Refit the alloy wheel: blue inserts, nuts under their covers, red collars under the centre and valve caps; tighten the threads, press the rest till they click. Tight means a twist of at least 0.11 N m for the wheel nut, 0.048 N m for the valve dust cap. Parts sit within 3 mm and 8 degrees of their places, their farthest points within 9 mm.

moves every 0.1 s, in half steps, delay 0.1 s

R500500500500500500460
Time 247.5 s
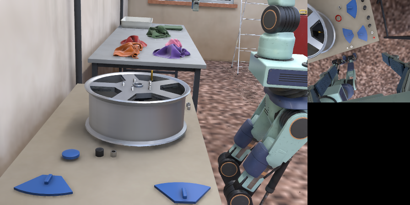C519 R550528668499600500507500600138e609441606

R494496498500502500460
R487490494500506500460
R482510493500512500460
R483546492500522500460
R485586493500532500460
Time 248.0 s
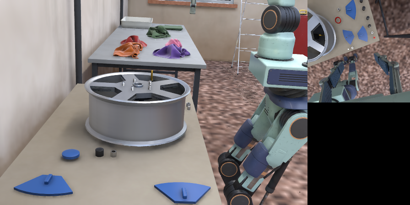C519 R547529667499600500514500599094e609441607

R485612493501542498460
R487608494501538498462
R491584495500526500500
R495550496502514501500
R498518499
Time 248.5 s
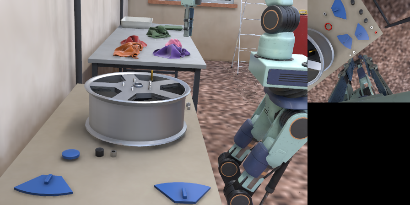C519 R544555666501600500543500590034e602445614

R500502500
hold
hold
R496504499
R488514496500502500500
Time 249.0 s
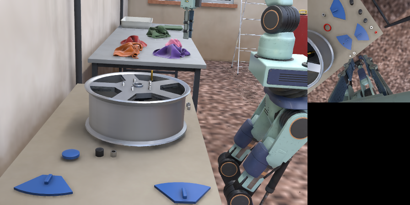C519 R544556666500600500544499590034e602445614

R472540490500516500500
R455570482500532500500
R443594478500544500500
R439604477500550500500
R441608478502554501500
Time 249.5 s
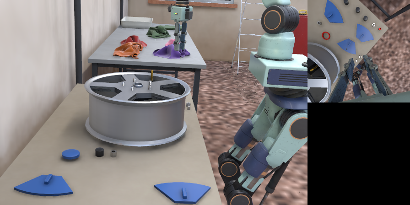C519 R533573662501600500565500576034e592450620

R445614479502556501500e424556529
R454618481502554501500
R463620486500552503500
R472622490502554504500
R481622495503554502500
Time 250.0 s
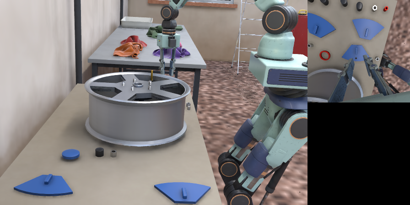C519 R520605657501600499594499534034e571467627

R490604497502540501500
R497580498502524501500
R502546501502512501500
R500518500
hold
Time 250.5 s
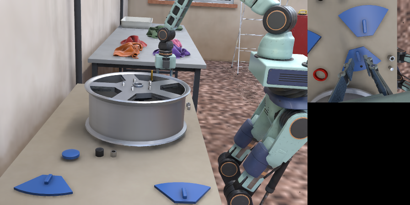C519 R518626656501600500600499507034e557483629

hold
R500502500
R502516501
R500530503499500502500
R500534503
R500528500
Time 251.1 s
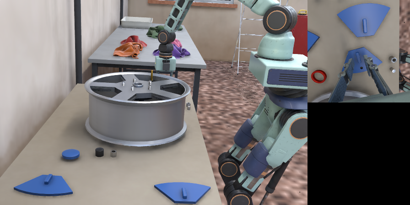C519 R518630657500600500600500507034e556486630

R498518499
R500510500
R500506500
hold
hold
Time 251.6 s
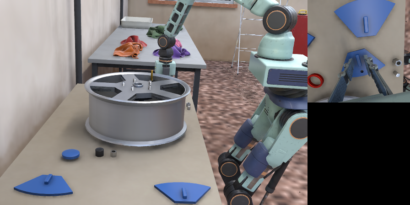C519 R518635657500600500600500507034e555489632

hold
R500498500500500500466
hold
hold
hold
hold
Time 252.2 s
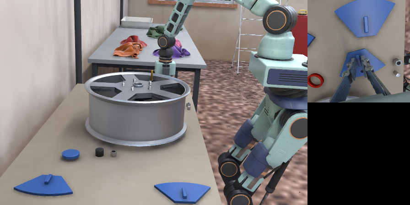C519 R518635657500600500600500507012e555489632

hold
hold
hold
R500486500500498500500
R500460500500494500500
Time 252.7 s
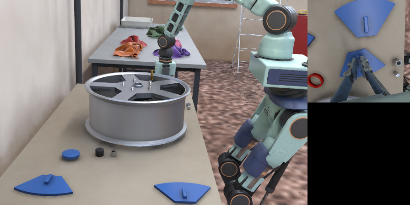C519 R518634657500600500600500507011e555489632

R498428499500472500500
R498402496500438500500
R496388492498412499500
R496384486498400499500
R490388477498396499500e565438498
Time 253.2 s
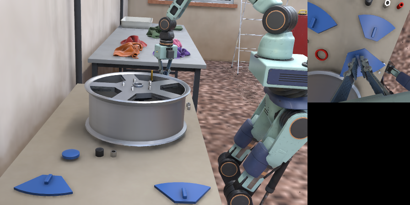C519 R518611655499600500583500555011e564475629

R486394463498398499500e559448493
R480402451498398499500e545456485
R474412433498396499500e535464479
R468430418500396500500e521474481
R462448406500396500500
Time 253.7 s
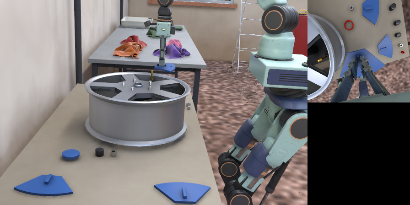C519 R513584642500600500501500600011e579460626

R459464398498396499500
R457476394498396499500
R458486395500400500500
R461492395500404500500
R467500413498426499500
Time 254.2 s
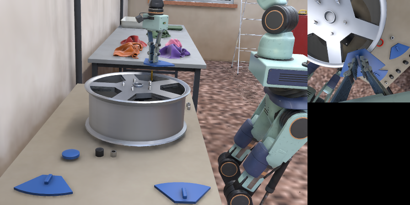C519 R502576614500600501418500557011e577459621

R476512443497460500500
R488518470499486502500
R496510489499496502500
hold
hold
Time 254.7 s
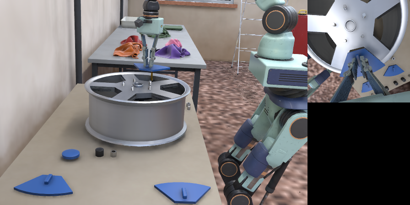C519 R498578603500600500405500532011e571462619

hold
hold
R503504502500502500500e501504508
R503512505
R503516505
R502516501
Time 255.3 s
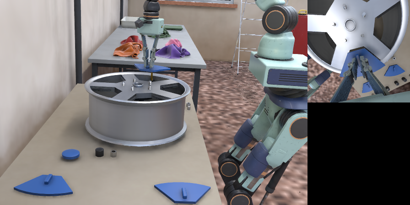C519 R498580604500600500406500534011e571463621

R500518500
R500524500
R500526500
R500524500
R500520500
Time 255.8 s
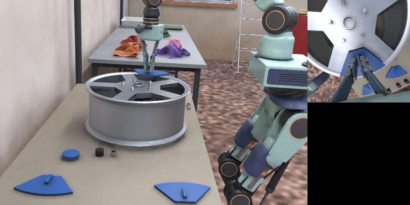C519 R498585604500600500406500534011e568465622

R500516500
R500512500
R501508498
R501504498
hold
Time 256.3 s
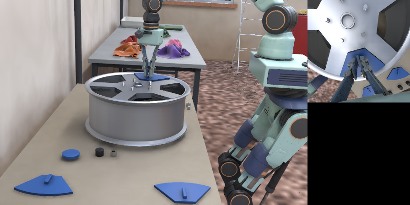C519 R499590604500600500406500534011e566467622

hold
R500510500
R500520500
R500524500
R502528501
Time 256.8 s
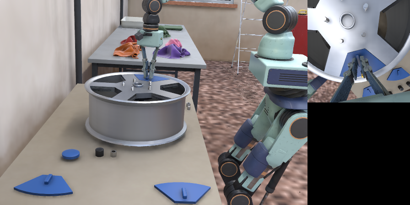C519 R498591604500600500406500533011e566468622

R502534501
R502538501
hold
hold
R502524501
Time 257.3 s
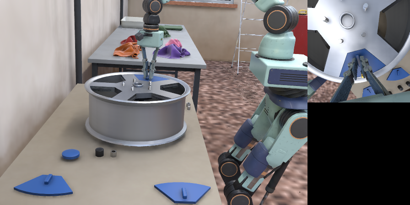C519 R498591604499600500406499534011e565468622

R502512501
R502502501
R502496501
R502494501
hold
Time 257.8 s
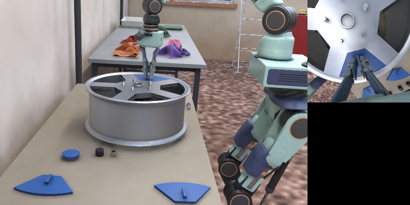C519 R498591604499600500406499534011e566468622

hold
R502494501498500499523
hold
hold
hold
hold
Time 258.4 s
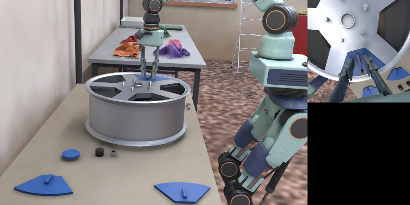C519 R499591604500600499406500534034e566467622

hold
R498488499
R498466499
R504450508
R508448525502498501500
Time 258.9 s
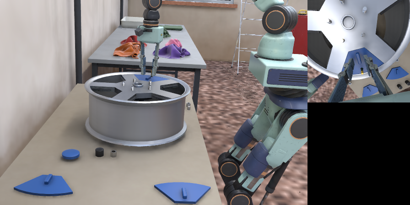C519 R498586604500600499406500533034e568466622

R520464552500496500500
R532492579500492500500
R540518598501490498500e535506549
R540534604500490497500e530516555
R539544602498492499500e524522553
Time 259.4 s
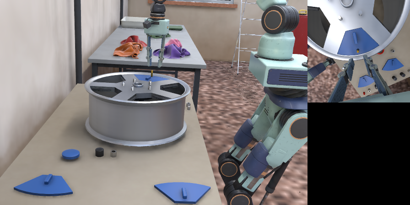C519 R506582623500600500404500528034e577462628

R540550601500492500500e523524551
R540552598502490501500
R538554597502490501500
R538558597500492500500
R538560597501492498500
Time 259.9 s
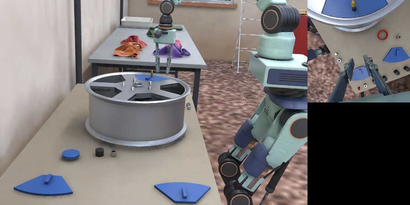C519 R516596650500600499402500519034e584470642

R538562594503490500500
R536564590502490501500
R534572589502490501500
R529578579500492500500
R522574556500494500500
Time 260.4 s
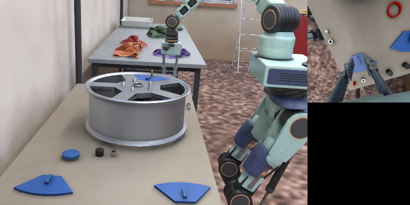C519 R526615675500600499401500510034e588484656

R513562531502496501500e500548523
R504540511e497528510
Re496510502
hold
hold
